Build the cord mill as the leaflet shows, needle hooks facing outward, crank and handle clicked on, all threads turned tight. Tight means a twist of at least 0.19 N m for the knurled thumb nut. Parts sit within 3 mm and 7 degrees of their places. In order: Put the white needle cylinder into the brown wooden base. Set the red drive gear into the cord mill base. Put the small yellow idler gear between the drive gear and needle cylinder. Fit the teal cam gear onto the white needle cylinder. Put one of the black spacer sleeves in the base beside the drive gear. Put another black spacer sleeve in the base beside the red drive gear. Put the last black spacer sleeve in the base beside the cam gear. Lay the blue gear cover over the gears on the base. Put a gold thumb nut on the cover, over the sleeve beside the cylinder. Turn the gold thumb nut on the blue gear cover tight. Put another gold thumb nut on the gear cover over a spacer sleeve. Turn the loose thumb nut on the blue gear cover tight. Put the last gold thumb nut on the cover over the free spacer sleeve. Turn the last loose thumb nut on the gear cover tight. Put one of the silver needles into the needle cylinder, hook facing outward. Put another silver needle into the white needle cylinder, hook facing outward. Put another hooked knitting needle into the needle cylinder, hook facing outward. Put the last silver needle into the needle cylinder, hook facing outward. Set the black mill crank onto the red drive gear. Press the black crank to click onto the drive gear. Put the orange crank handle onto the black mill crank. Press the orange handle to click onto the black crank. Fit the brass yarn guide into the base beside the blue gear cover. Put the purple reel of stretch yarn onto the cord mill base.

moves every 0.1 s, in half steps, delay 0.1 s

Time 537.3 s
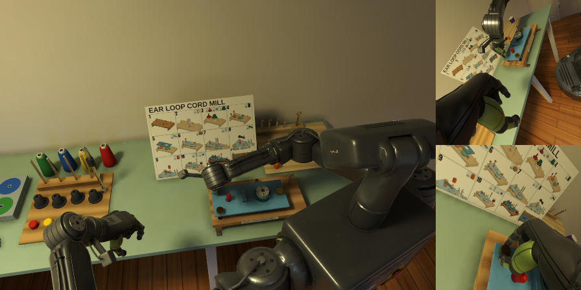C545 R492727422500600500513500599010t517530624i516563626m506545562r490543556l478542551e561674422 L436692351501600500440500420025t515481625i515426625m507456574r490460566l479461560e452653269

Rt500497500i500503500
Rt500495500i500504500
Rt500494500i500505499m500499504r500500503l500499503
Rt499497500i499505499m500498507r500499504
Ri499502500m500499508r500498507l501498506
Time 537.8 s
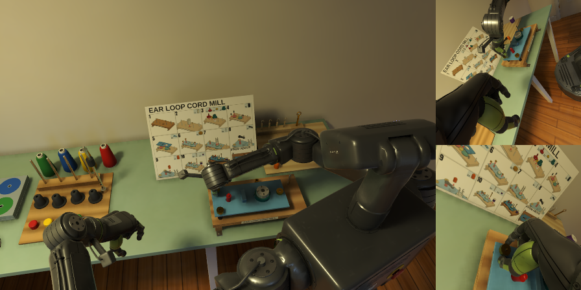C545 R492726421500600500513500599016t516525624i516568625m506545563r490543556l478541551e561674422 L435692351501600500440500420025t515481625i515426625m507456574r490460566l479461560e452653269

Rm500499507l500499504
Rm500500505r500501504l500500503
R502496498500498500500m500500502r500500502l500500502
R502492498500478500500m500501502r500500502
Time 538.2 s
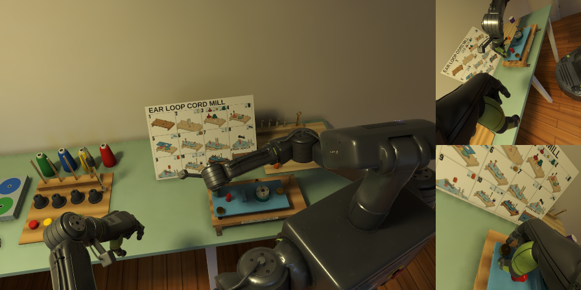C545 R492726422500600500513500599018t516524624i515571626m506543572r490541563l478540557e561674422 L435692351501600500440500420025t515481625i515426625m507456574r490460566l479461560e452653269

R502490498500452500500
R504488501500426500500l501500501
R504486501500406502500r500499501e565476554
R504488501500396502500l501500501e575472555
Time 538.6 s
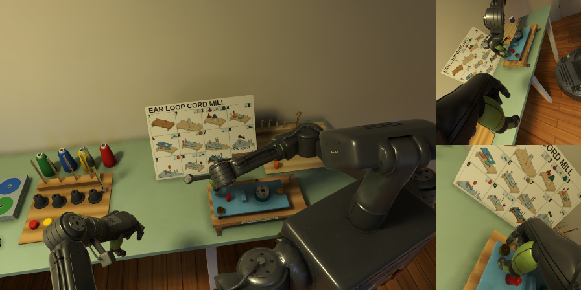C545 R492725421501600500480501598018t516524624i515570626m507544574r490541565l478539558e567672428 L435692351501600500440500420025t515481625i515426625m507456574r490460566l479461560e452653269

R504494499500394502500e578480547
R502496498500394502500
R502498500500396500500
R500500500500406500500e536476517
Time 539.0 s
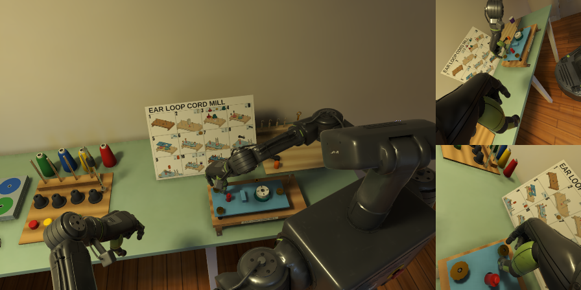C545 R492724421501600500417501556018t516524624i515570626m507544574r490540566l479539559e583668438 L436692351501600500439500420025t515481625i515426625m507456574r490460566l479461560e452653269

R500504500500418502500
R500504500498426502500t499502500i500496500
R502506502498432502500t499504500i500494500
R502508502500436502500
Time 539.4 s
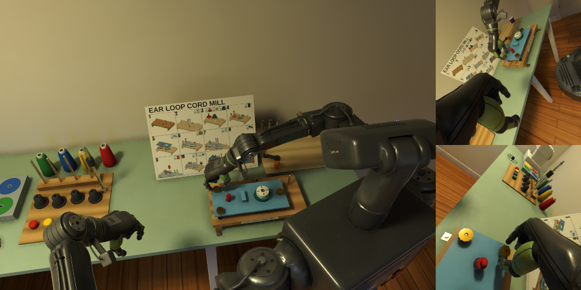C545 R492725421501600500400501495018t515524624i515570626m507544574r490540566l479539559e589665441 L435692351501600500440500420025t515481625i515426625m507456574r490460566l479461560e452653269

R502506500500456502500t500503501i500494500
R502502498500480502500t500503501i500499500
Rt500501500i500497499e496496499
Rt501508497i502492497m500500498r500500498l500500499
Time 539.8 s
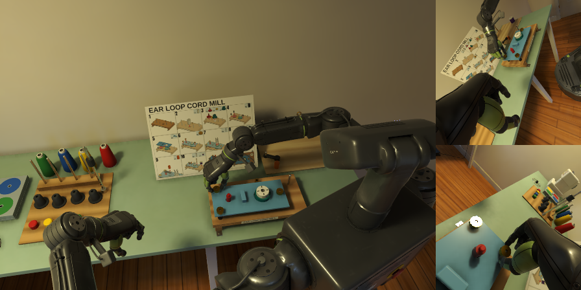C545 R492726421500600500407500464012t515527625i515565626m507544574r490540566l479539559e588669440 L435692351501600500440500420025t515481625i515426625m507456574r490460566l479461560e452653269

Rt501513496i502486496m500500497r500500497l500500497
R502498500500502500500t501514496i502486496
R502496500500522500500t500509498i501490498m500500497r500500497
R504496501500548500500t500506498i501494498m500500497r500500497l501501498
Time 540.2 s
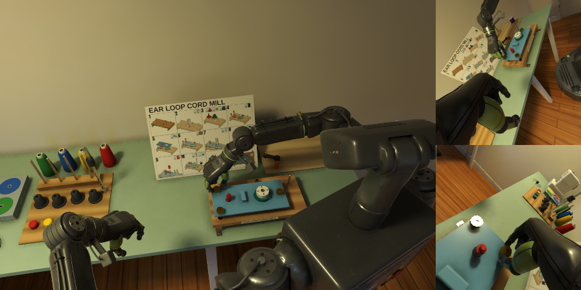C545 R492727421500600500407500464010t515529624i515563625m507544572r490540563l479540557e588668440 L435692351501600500440500420025t515481625i515426625m507456574r490460566l479461560e452653269

R504498499500564500500m500500497l501501498e508494503
R504500499500570498500t501507498i501492498m500500497r500500497l501501498e499538494
R504498501500576500500t501505499i501492498m500500497l500500498e494562487
R504498503500588500500t501506499i501490498m500500497r500501497l500500498e476554481
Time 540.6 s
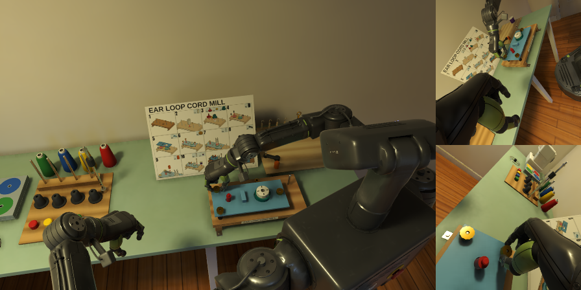C545 R492727421501600500400501505009t515530623i516564625m507544568r490540560l479540555e589669441 L435692351501600500440500420025t515481625i515426625m507456574r490460566l479461560e452653269

R504498501500600500500t501508498i501488496m500500497l500500498
R504498501500606498500t501509498i502486496m500500497r500501498
R504500499500608498500t500511497i502484495m500501498r500501498l500501499e419510456
R506500499500608498500t500512496i502483494m500501498l500501499e414502450
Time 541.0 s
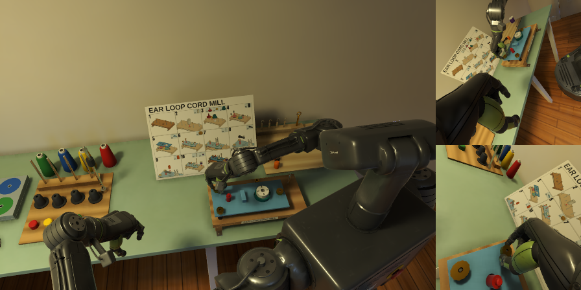C545 R492727421500600499427500569009t516530624i515564625m507544564r490541558l479541552e581678435 L435692351501600500440500420025t515481625i515426625m507456574r490460566l479461560e452653269

R506498497500606498500t500513496i502482494r500501499e416488448
R508498497501592496500r499502499e424484449
R508498497501572496500i503483494e439478457
R509498495500542498500e465482475
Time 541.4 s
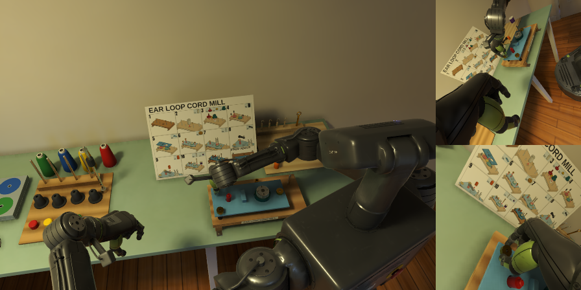C545 R491727422499600500494500600009t516531624i515564625m507545562r490542556l478542551e565676425 L435692351501600500439500420025t515481625i515426625m507456574r490459566l479461560e452653269

R509498495500516498500
hold
R507498495498500498500
Rt498511497i501486496
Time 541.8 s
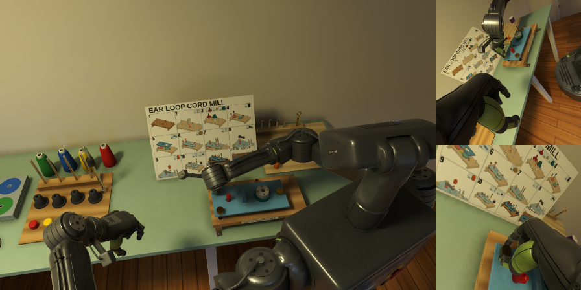C545 R491727422499600501513499599009t517530624i516563625m507545562r490543556l478542551e561674423 L435692351501600500440500420025t515481625i515426625m507456574r490459566l479461560e452653269

Rt499504499i500495499
Rt500499500i500501500
Rt500497500i501503500
Rt500496500i501503500
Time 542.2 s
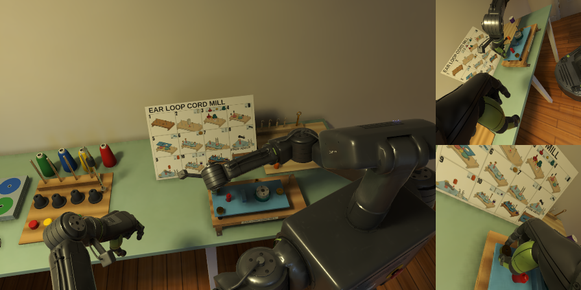C545 R492726422500600501513499599010t518530624i515565626m507545562r490543556l478542551e561674423 L435692351501600500440500420025t515481625i515426625m507456574r490460566l479461560e452653269

hold
hold
hold
hold
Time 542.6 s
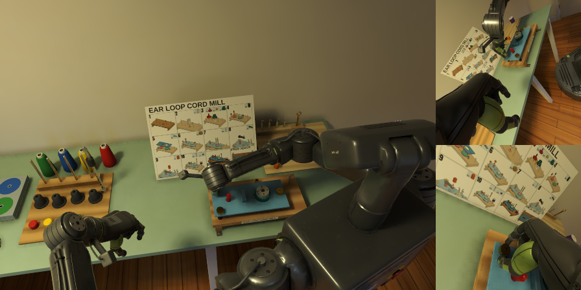C545 R492726421500600500513500599015t517526624i516568626m507545562r490543556l478542551e561674422 L436692351501600500439500420025t515481625i515426625m507456574r490460566l479461560e452653269

R502496498
R502494498500498500500
R502492498500476500500
R504490499500450500500
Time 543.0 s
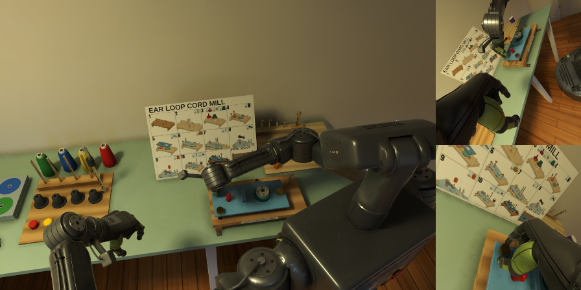C545 R492726421501600500510500599016t517526624i516569626m507545562r490543556l478542551e561674422 L436692351501600500439500420025t515481625i515426625m507456574r490460566l479461560e452653269

R506488501500426500500i500499499
R504486501500406502500e565474554
R504490501500398502500t499500500i499500500m500500501r500499501l500500501e573472553
R504494499500396500500t498499500i499502500m500499505r500498504e575480545
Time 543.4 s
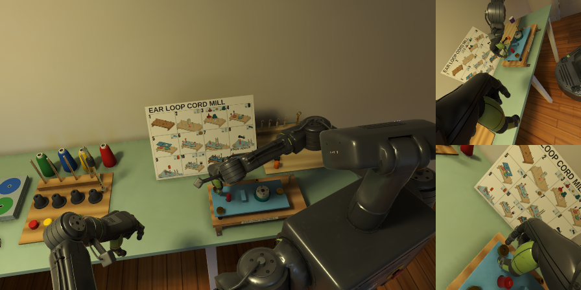C545 R492724421501600500453500588015t517526624i516568625m507545562r490543556l478542551e571670432 L436692351501600500440500420025t515481625i515426625m507456574r490460566l479461560e452653269

R502498498500396500500t498498500m500498507r500499503l501498505
R500498500498398502500m500498508r500499507l500499503
R502496500498408502500m499500506l501497504e544472520
R502496502500418502500m499500505l501498503
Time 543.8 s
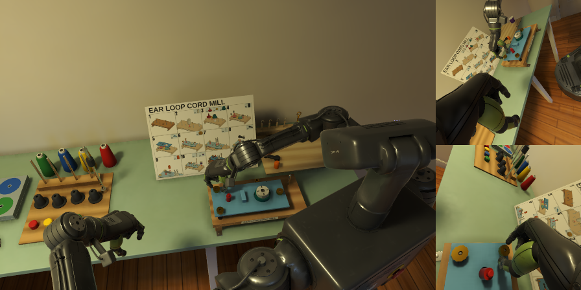C545 R492724421501600500405501531017t516524624i515570625m507543570r490541562l478540555e586667440 L436692351501600500440500420025t515481625i515426625m507456574r490460566l479461560e452653269

R500496500500424502500m500500502r500500502l501499503
R500498500498428502500m500500502r500500502
R502496502500430502500
R502498500500430500500l500500501
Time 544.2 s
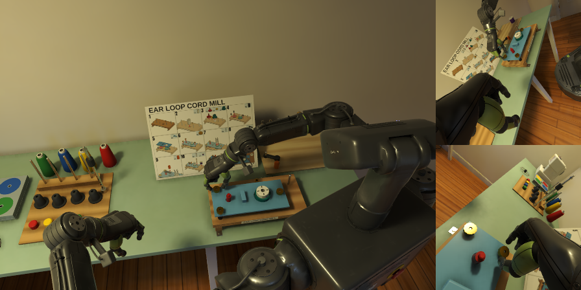C545 R492724421500600500403500477017t516524624i515570625m506543574r490541565l479539558e589664441 L435692351501600500440500420025t515481625i515426625m507456574r490459566l479461560e452653269

R502498498500424500500l500500501e464522483
R502500498500418500500
R502502500502412502500
R502508498500402502500
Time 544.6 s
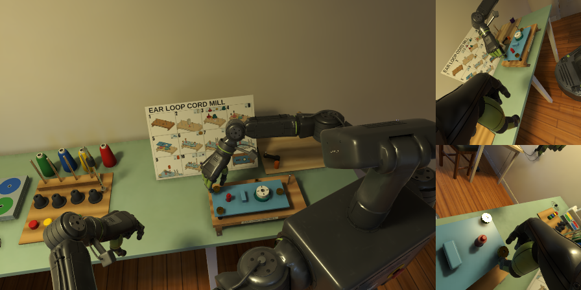C545 R492724421501600500431500428017t516524624i515570625m506543574r490541566l478539559e582669438 L436692351501600500440500420025t515481625i515426625m507456574r490460566l479461560e452653269

R502510498500408500500t500503500i500497500
R502510498502422500500
R504506499502450500500i499497500
R504500501502478500500t499498500i499496500
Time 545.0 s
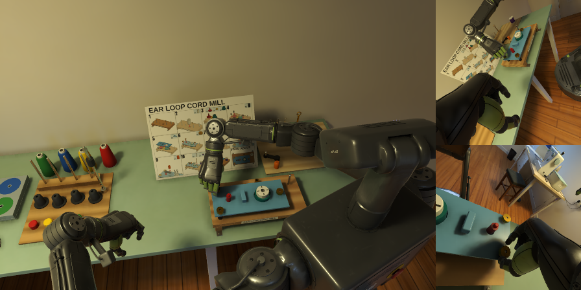C545 R492726421500600499486499401015t516526624i516568625m506543574r490541566l478539559e564671426 L435692351501600500440500420025t515481625i515426625m507456574r490460566l479461560e452653269

Rt499498500i500496500
R504500501i500496500
Ri501496500
Ri500496500
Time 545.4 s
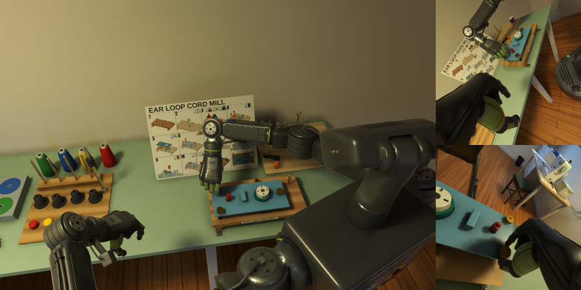C545 R492727421500600500491500400015t515524624i515564625m506543574r490541566l478539559e560670423 L436692351501600500440500420025t515481625i515426625m507456574r490460566l479461560e452653269

R502496500500516500500i500499500e516500514
R504496501500542500500t500505500i500496499m500500499
R506498503500568500500t501511498i502490497m500500497r500500497l501501498e579506559
R504498501500588500500t501517496i502484494
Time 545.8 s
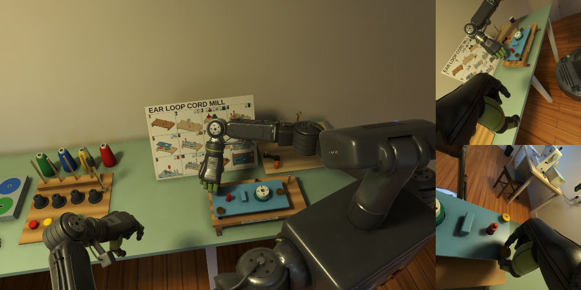C545 R492727421500600500471500404013t515525624i515563625m506543574r490541566l478539559e565671427 L435692351501600500440500420025t515481625i515426625m507456574r490460566l479461560e452653269

R504496501500596500500i502484494m500500497r500500497l501501497
R504496501500592502500t502514496i502483494m500500497r500500497l501500498e575478541
R504496503500586502500i503483494m500500497l500500498e552452532
R504496503500578502500t504514496m500500497r500500497l500500498
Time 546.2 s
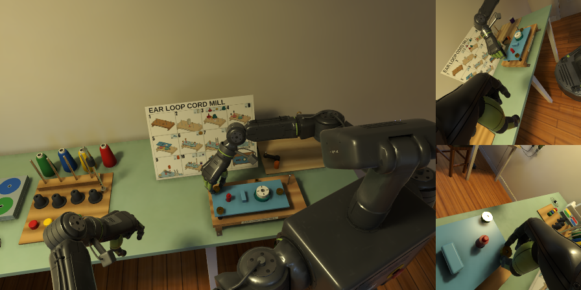C545 R492727421501600500418501443009t513529623i515562625m506543570r490541562l479540556e583670438 L435692351501600500440500420025t515481625i515426625m507456574r490459566l479461560e452653269

R504496501500570502500m500500497l500500498e519464511
R506496501500568500500t504513497m500500497r500501497l500501498e512498504
R506498499500572500500e508532499
R506498499500576500500t505512497m500500497r500501497l500501498e501560492
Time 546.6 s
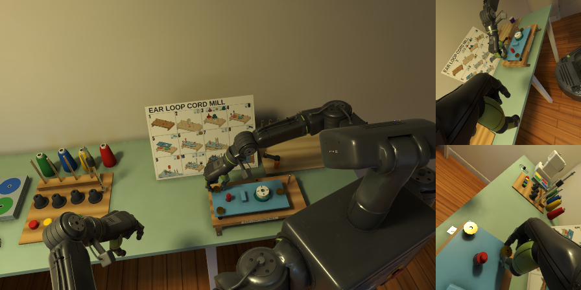C545 R492727421501600500400501492008t513530623i516562625m506544566r490541559l479540553e589663441 L435692351501600500440500420025t515481625i515426625m507456574r490460566l479461560e452653269

R506496501502576500500e490568484
R506496501502572500500
R506498499500558500500m500501498r500501499l500501499
R506496499500530500500
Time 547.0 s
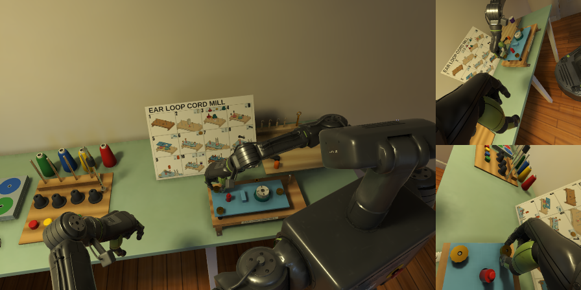C545 R492727421500600500410500544008t515530623i516563625m506544564r490542557l478541552e587675439 L435692351501600500440500420025t515481625i515426625m507456574r490460566l479461560e452653269

hold
R506496497502502498500
hold
hold
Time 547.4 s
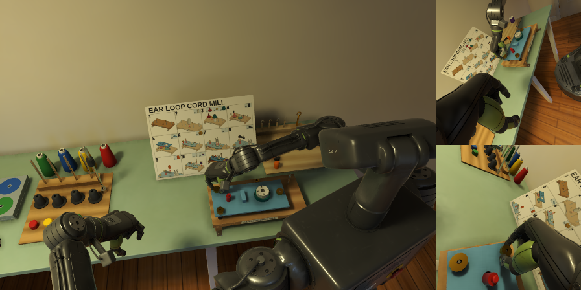C545 R492727421500600500414500551009t515530623i516563626m506545562r490542556l478542551e586676438 L435692351501600500440500420025t515481625i515426625m507456574r490460566l479461560e452653269

R506498499500528498500t503510497i502482494
R508498499498558498500t503509498i502484495
R508498497500584500500t502508498i502485495
R508498497500600498500t502507498e420512452
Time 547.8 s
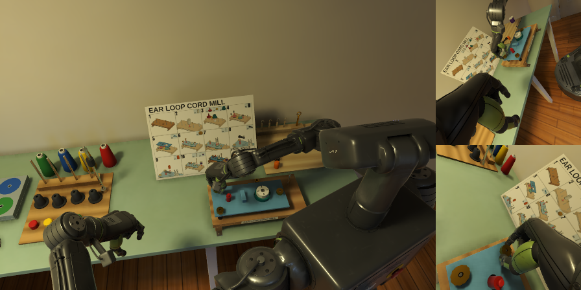C545 R492727422500600499431501573009t516531624i515564626m506545562r490542556l478542551e582677436 L435692351501600500440500420025t515481625i515426625m507456574r490460566l479461560e452653269

R506498497500608498500t501506499i502485496e410492447
R507498495500610498500e413480443
R507498495500594498500i501486496e423478445
R507498495500572498500t503506498e442474455
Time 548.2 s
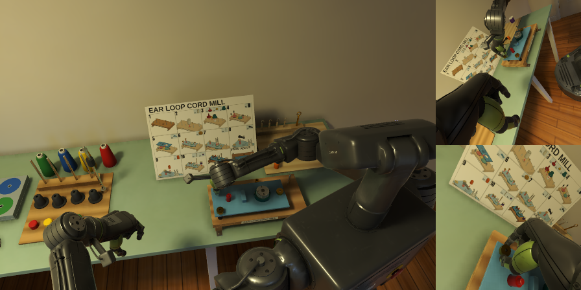C545 R492727422499600500501500600009t514530624i516564626m506545562r490542556l478542551e566676426 L435692351501600500439500420025t515481625i515426625m507456574r490460566l479461560e452653269

R507498495500542498500t504506498
Rt505507498i502487496
R505496493
hold
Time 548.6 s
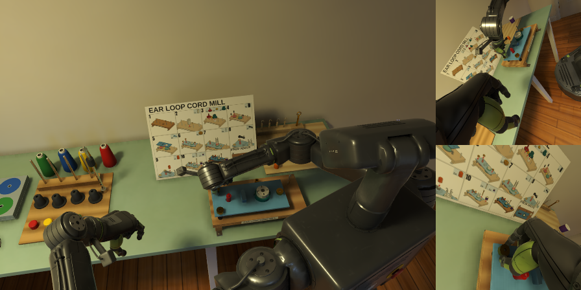C545 R493727422500600500527500596010t515529624i515562626m507544562r490542556l478542551e559673421 L436692351501600500439500420025t515481625i515426625m507456574r490460566l479461560e452653269

Rt501505499i501490497
Rt500502500i500497499
Rt500499500i500501500
Rt500496500i500503500
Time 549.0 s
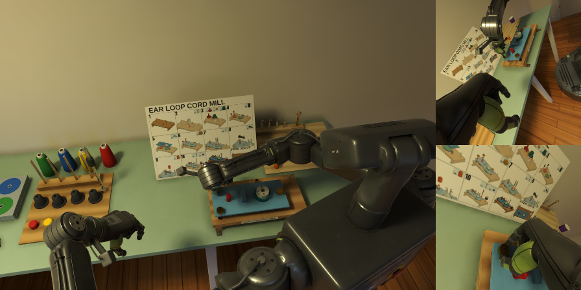C545 R493727422500600500527500596010t515529624i515564626m507544562r490542556l478542551e559673420 L436692351501600500439500420025t515481625i515426625m507456574r490460566l479461560e452653269

Rt500494500i500504500
Rt500496500
Rt500499500
Rt500501500
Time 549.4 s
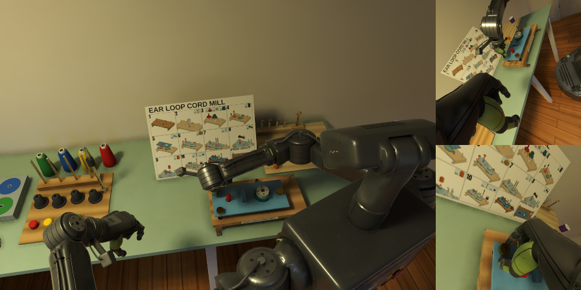C545 R492726421500600500526500596017t515525624i515568626m507544562r490542556l478542551e558673420 L435692351501600500440500420025t515481625i515426625m507456574r490460566l479461560e452653269

hold
R502496500
R502494500500496500500
R504492499500474500500i500502500m500499503r500499502l500499502
R506490499500448500500m500499505l501498502e531482535
R506486501500420500500l501498502e553474552
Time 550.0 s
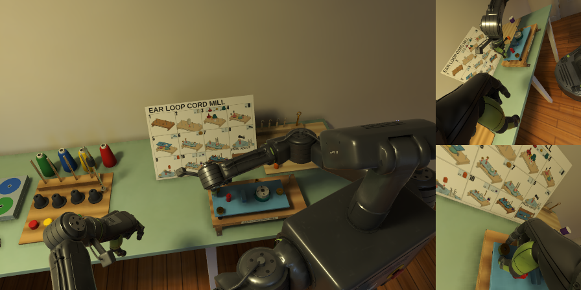C545 R492726421501600500519500598017t515525624i515569626m507544563r490542557l478542551e560673422 L435692351501600500440500420025t515481625i515426625m507456574r490459566l479461560e452653269

R504486501500402502500t500499500m500500504r500500503l501499503e567472558
R504496499500396502500m500500505r500500504l500499504e573476555
R502506498500396500500m500500502r500499503l500499503
R502510500500410500500m500500502r500500502l501499503
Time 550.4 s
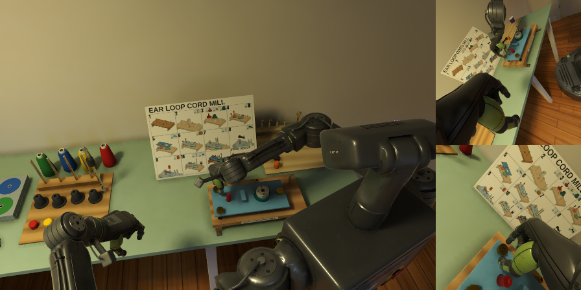C545 R493724421501600500453500588017t515525624i515571626m507543569r490541560l479540555e573667433 L436692351501600500439500420025t515481625i515426625m507456574r490460566l479461560e452653269

R502508500500432502500m500500502r500500502l501500502
R502504498500462502500r500500502
Rm500500502r500500502l500500502
Ri500499500m500500502r500500502
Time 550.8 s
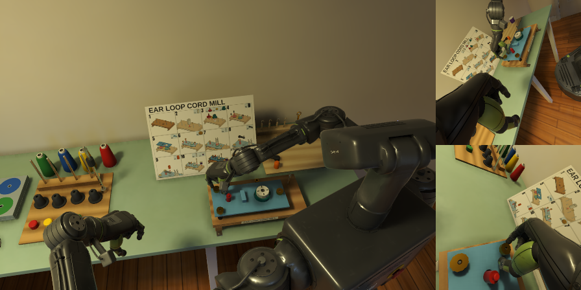C545 R493726421500600501416500554018t515524624i515571626m507543572r490541563l479539558e584667439 L436692351501600500440500420025t515481625i515426625m507456574r490459566l479461560e452653269

Rm500500502l500500501
R502498502498500500500t500503501i500493500r500499502
R499500504498498500500
R497502506498496502500t500504500i500497499
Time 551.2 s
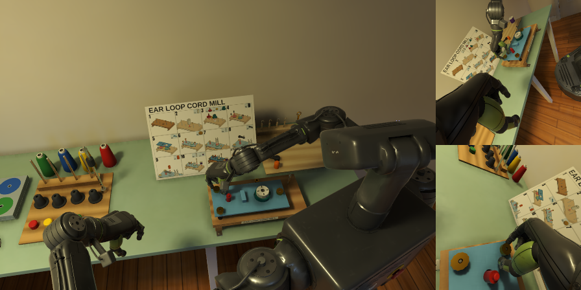C545 R493726421501600500415501553015t515525624i515568626m507543574r490540566l479539559e584667439 L435692351501600500440500420025t515481625i515426625m507456574r490460566l479461560e452653269

Rt499505500
Rt499505500
hold
Rt501510497i502489498m500500499r500500499l500500499
Rt503522491i504477492m500500497r500500497l500500498
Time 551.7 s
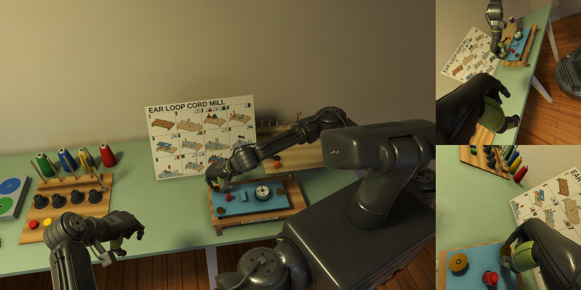C545 R492727422500600499415501552010t515530625i515566625m507543574r490540566l479539559e584667439 L436692351501600500439500420025t515481625i515426625m507456574r490460566l479461560e452653269

Rt503527488i504472489l501500497
Rt503527489m500500497r500500497
R501496496500502500500t502530487i501471487m500500497r500500497l501501497
R499496494500512500500t509531486i491474486m500500497
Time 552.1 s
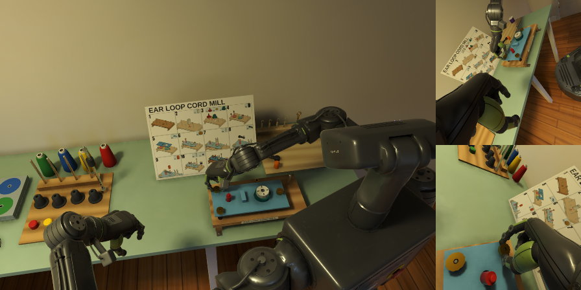C545 R493727422500600499415501553001t509534622i531558624m507543570r491540563l479539557e585667439 L436692351501600500439500420025t515481625i515426625m507456574r490460566l479461560e452653269

R501494496500526500500t515529487i492474486m500500497r500500497l500500498e477496491
R504496503500540500500t519530487m500500497r500500497l500500498
R506496503500548500500i502472486m500500497l500500498
R506496503500544500500t518532486i503472487m500500497r500501497l500501498
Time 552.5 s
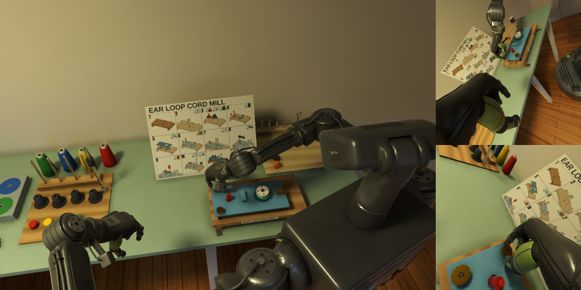C545 R492727421500600499428501570005t508532623i518562625m507543567r491540560l479539554e581668437 L435692351501600500440500420025t515481625i515426625m507456574r490460566l479461560e452653269

R504496501500536500500
R504496499502522500500
Ri505472487m500501499r499501499l500501499
hold
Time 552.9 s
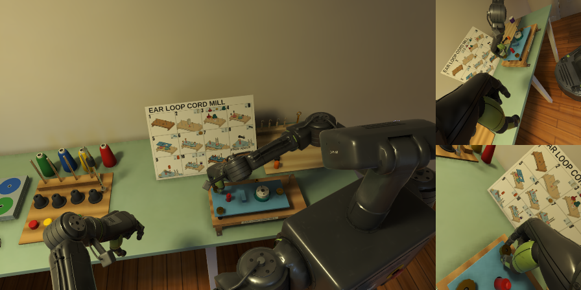C545 R492727422499600499445500583007t513531624i515563625m507543564r491541557l479540552e576669435 L435692351501600500439500420025t515481625i515426625m507456574r490460566l479461560e452653269

hold
Rt513533485m500501499r500501499l500501499
hold
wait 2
R502496498498526500500
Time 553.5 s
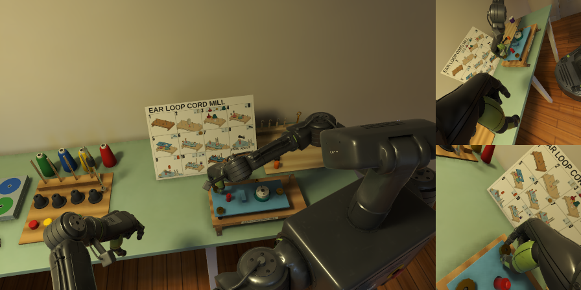C545 R492727422500600499444500583007t514532624i517563625m507545563r490542556l478542551e576669435 L436692351501600500439500420025t515481625i515426625m507456574r490459566l479461560e452653269

R501496496498548500500e457502474
R501498496500538500500
R502496498
Rt515532485i504470486r500501500
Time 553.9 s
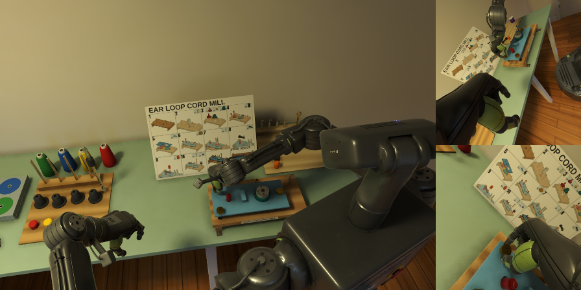C545 R492727422499600499465501594007t513532624i517563625m507545563r490542556l478542551e571670432 L435692351501600500440500420025t515481625i515426625m507456574r490459566l479461560e452653269

hold
Rt512525490i502477490
Rt504509498i501492498
Rt499499500i501501500r500499500
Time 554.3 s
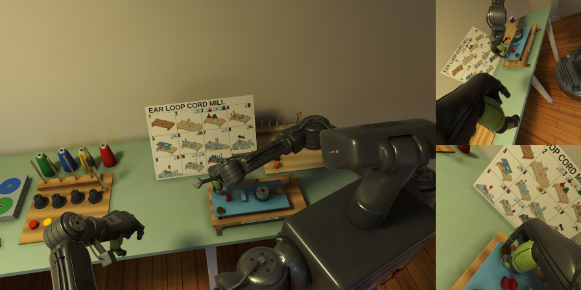C545 R492727422499600499465501593008t513531624i515563625m507545563r490543556l478542551e571670431 L435692351501600500440500420025t515481625i515426625m507456574r490459566l479461560e452653269

Rt499497500i501503500
Rt500495500i501504500
Rt502492500i500506500m500499505r500499502l500498504
Rt502494500i499506500m500499506r500499506l500499503
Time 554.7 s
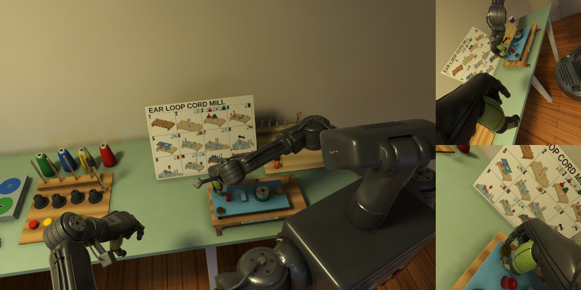C545 R492727421499600499465501594014t512528624i517568625m507545563r490542556l478542551e571670431 L436692351501600500440500420025t515481625i515426625m507456574r490460566l479461560e452653269

Rt502497500i499501500m500500506r500499505l501498506
Ri499499500m499500506l500499503
Rm499500505r500500502
Rm500499504r500500502l500500502
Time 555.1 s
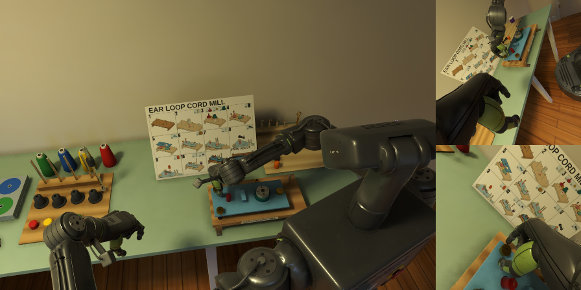C545 R492727422499600499465501594019t514523624i516570625m506544571r490541562l478540556e571670431 L435692351501600500440500420025t515481625i515426625m507456574r490460566l479461560e452653269

Rm500500502
Rr500500502
Rm500500501r500500502l500500502
hold
Rr500500502l501500501
R504500501
hold
